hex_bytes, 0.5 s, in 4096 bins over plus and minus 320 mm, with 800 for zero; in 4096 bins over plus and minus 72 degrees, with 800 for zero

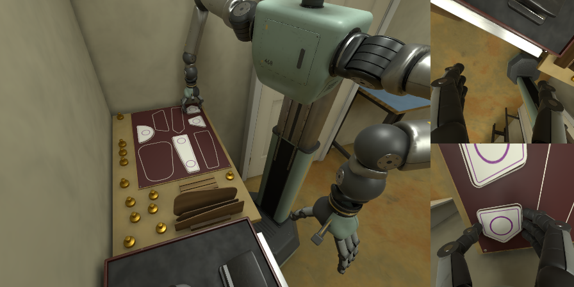R -129 797 1201, -1 100 0, -97 -1 -23, 72, tips 0 -45 145, 23 44 147, 0 44 147, -23 44 146. L 271 560 266, 1 100 1, -63 0 78, 126, tips 0 76 145, 23 -74 147, 0 -74 147, -23 -74 147. Base. Camera 1676, 1 67 74, 100 -2 0

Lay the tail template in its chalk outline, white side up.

8018047328008008006BA800800800800800800800800800800800800800800800800800800000800800800800800800800800800800800800800800800
